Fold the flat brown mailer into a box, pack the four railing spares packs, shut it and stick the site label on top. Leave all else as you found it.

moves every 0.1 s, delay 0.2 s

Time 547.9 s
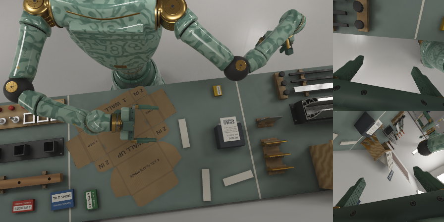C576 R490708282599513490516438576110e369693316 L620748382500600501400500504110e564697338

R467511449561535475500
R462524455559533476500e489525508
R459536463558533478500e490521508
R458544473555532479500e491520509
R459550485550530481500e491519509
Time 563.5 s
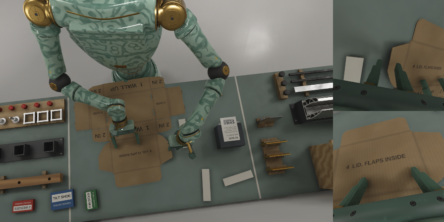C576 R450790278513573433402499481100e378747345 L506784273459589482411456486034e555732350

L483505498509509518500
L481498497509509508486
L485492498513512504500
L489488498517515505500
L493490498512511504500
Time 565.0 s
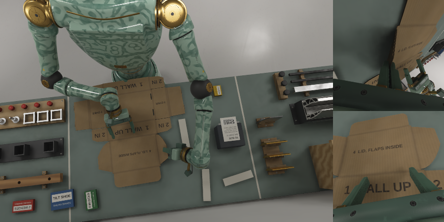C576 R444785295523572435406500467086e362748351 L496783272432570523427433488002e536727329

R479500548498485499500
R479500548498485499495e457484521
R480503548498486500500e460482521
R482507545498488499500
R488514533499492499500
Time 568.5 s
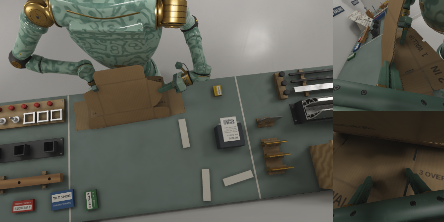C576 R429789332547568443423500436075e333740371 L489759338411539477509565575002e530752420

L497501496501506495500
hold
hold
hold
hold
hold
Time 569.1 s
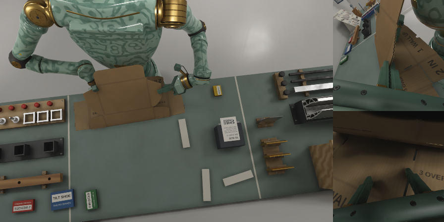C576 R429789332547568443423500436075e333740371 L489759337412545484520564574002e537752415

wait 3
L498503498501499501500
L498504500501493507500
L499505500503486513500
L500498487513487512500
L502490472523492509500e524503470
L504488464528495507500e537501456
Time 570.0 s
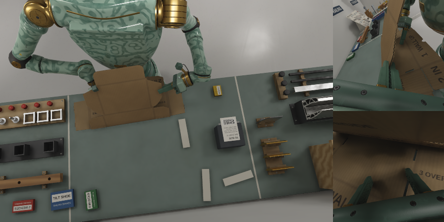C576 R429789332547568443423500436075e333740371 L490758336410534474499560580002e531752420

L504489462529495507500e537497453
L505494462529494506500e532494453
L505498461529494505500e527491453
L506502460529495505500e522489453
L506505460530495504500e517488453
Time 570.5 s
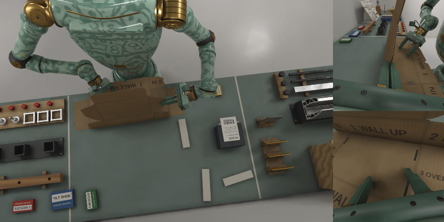C576 R429789332547568443423500436075e333740371 L493751317407533483486511598002e550749395

L506510461530495503500e512489455
L506515462530495502500e507488455
L506518463530496502500e502488456
L506519466529497502500e497489458
L505516477520498500500
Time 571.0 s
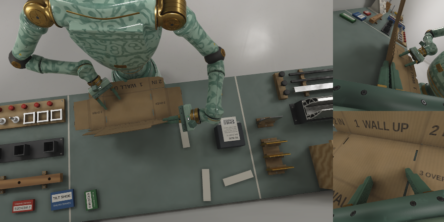C576 R429789331547568443423500436075e333740371 L496755296405531495481457588002e555742370

L503510489510499499514
hold
L501502498
L500501498501499499500
L501501499
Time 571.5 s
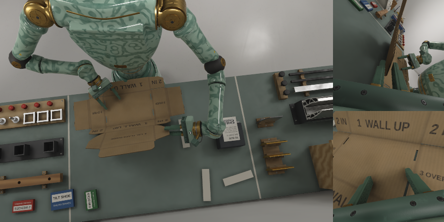C576 R429789331547568443423500436075e333740371 L497759290405531499480441578016e554740362

L512501502501500500500
L522501503502500500500
L516500502502500500503
hold
hold
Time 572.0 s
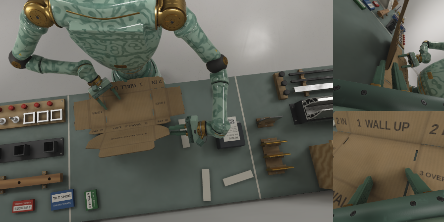C576 R430789331547568443423500436075e333740371 L503759290405531500480439576016e557738363

hold
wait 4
L500501499
hold
hold
hold
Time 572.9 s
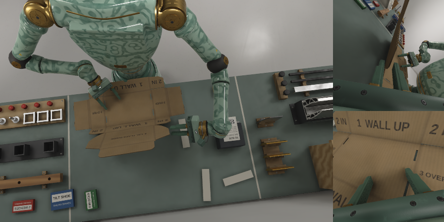C576 R429789331547568443423500436075e333740371 L503759290405531500480439576019e557738362

L501501497509492495493
L503503496519483489490
L503506498522480487500
L501510501522480488500
L497516507522480488500
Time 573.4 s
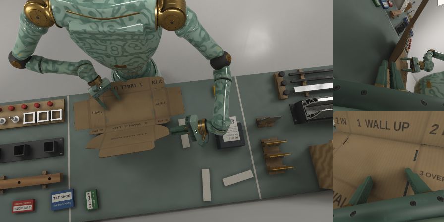C576 R429789331547568443423500436075e333740371 L504761289411545489457428554008e562735367

L494522513522481488492
L493525515521481488500e508493508
L492527514519483490500
L490532512512490494500
L489535511
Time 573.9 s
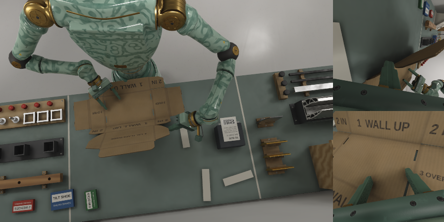C576 R429789331547568443423500436075e333740371 L501773296429569484430429504000e567730371

L489527518
L490516527
L493502531499499500500
L492496535499499501500
L487497534499500501500e506494526
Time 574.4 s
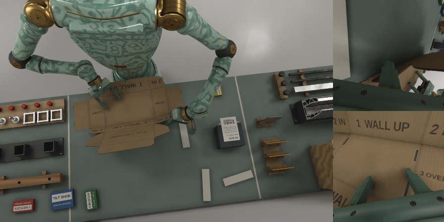C576 R429789331547568443423500436075e333740371 L497783307431570482429430499000e568732380

L481495529498499502500e502498522
L475495521498498502500e497505515
L470495513497498502500
L467496502496498502500
L471497494497497502500
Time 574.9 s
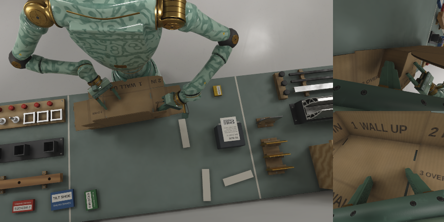C576 R429789331547568443423500436075e333740371 L485781321430567477431428500000e567733390

L492497496500499501500
L514498501502502499500
L525501498502503499500
L525503493502503499500
L524502489502502499500e507490494
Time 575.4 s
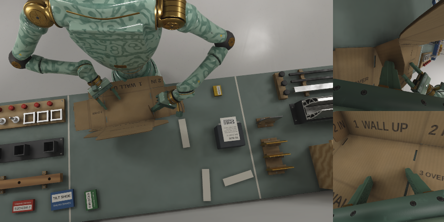C576 R429789331547568443423500436075e333740371 L484780319429567477431427500000e567733389

R499506499503501502503 L522500492502501498500
R501499495508506503500 L513492512
R504492490513512504506 L503483532
R507490486516516505500e530515480 L493482541499498503500
R507493485519518506505 L486486542497496506500e505482537
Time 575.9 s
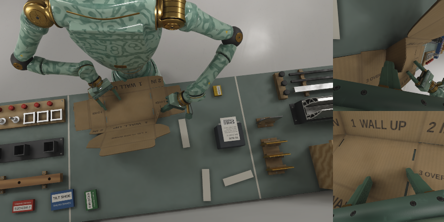C576 R430788329539575447417503444084e337743368 L493777323430569480430429500000e574723391

R508495484520519507500 L480491541494494509500
R508496485520519507505 L475496538493492511500
R509496485520520507500 L468504527492490512500
R508496485520519507506 L463511514492490512500
R508496484520519507500e540497473 L460517503492490512500
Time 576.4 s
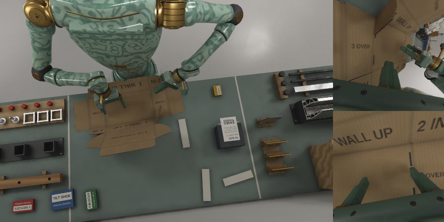C576 R434785320513594469402507479094e360750357 L481773343424553463443418500000e568723417

R507496485519518506500 L462519495493491510500
R505497491511511504500 L476512495496495506500
hold
hold
hold
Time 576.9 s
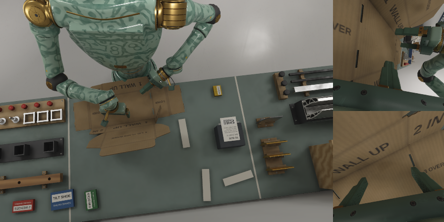C576 R438784314499600493400500505100e374748346 L466779343423537449455410502000e552736425

hold
hold
hold
L501500500
hold
hold
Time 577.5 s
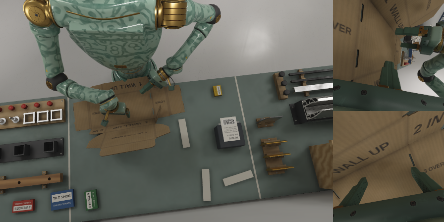C576 R438784314499600492400500505100e374748346 L466780343423538449455411502000e552736424

hold
B497499503
B487494513
B474488525
B463483535
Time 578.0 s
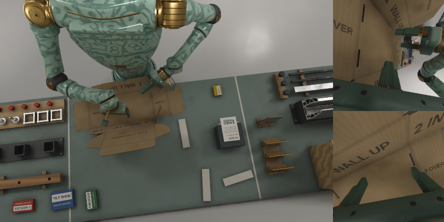C576 R438784316499600493400500503100e374748348 L467780345423538448455411501000e551736428

B457480541
B457480541
B462482537
B471486528
R500501498501500500500 B483492516
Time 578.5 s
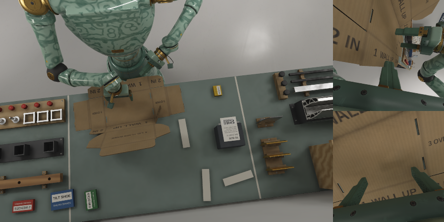C576 R441784339501600492401500489100e373748360 L464779372432538437456411495000e537736465

hold
hold
R501500499
hold
hold
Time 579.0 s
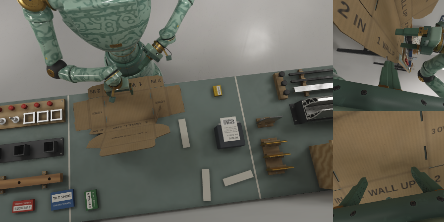C576 R441784342501600493401500486100e372748362 L464780376433538436456411493000e533736472

hold
L500500500
hold
hold
hold
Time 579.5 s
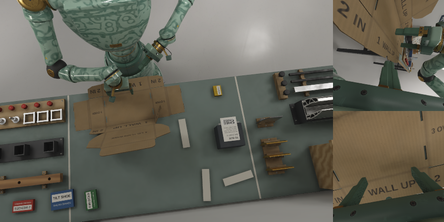C576 R441784342501600493401500486100e372748362 L464780376433538436456411493000e533736472

R508505479500499500500 L491520497501499498500
R517511457500498500500 L482540493501499496500
R519513450500497500500 L481543489501499496500
R518513453 L485538485502499497500
R512514470499499499500 L490524480501500498500
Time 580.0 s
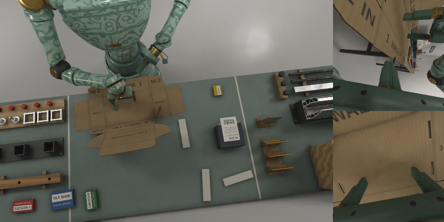C576 R446788328500600494401499483100e380745358 L457793373436541435452413492000e524744469

R505514487499499499500 L495507477
R501509496 L498488484e484508498
L501474492501500500500
L502469492
L502469487500500501500
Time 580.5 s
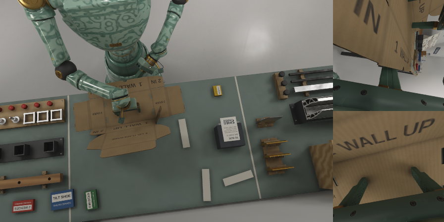C576 R450791320500600493402499482100e386742356 L454793365436543436451413491000e516751464

L503471481500501501500
L504474477
L505480472500500499500
L506486469500500498500e496513472
L506494467501501497500e498512468
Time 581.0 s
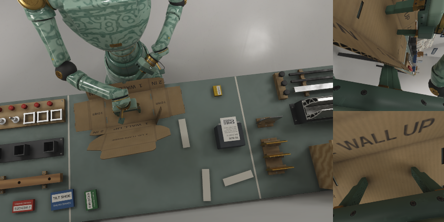C576 R450791319500600493402499483100e386742356 L456780355436544437450414491000e514755458

L506501468501501497500
L505503479
hold
hold
hold
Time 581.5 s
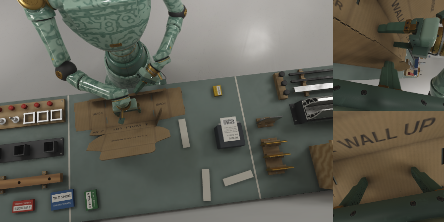C576 R450791319501600493402499482100e386742356 L458779343436547439447416490000e514758445

hold
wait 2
L502500501
L505498512499499501500
L510497525499499502500
L516501529499499502500
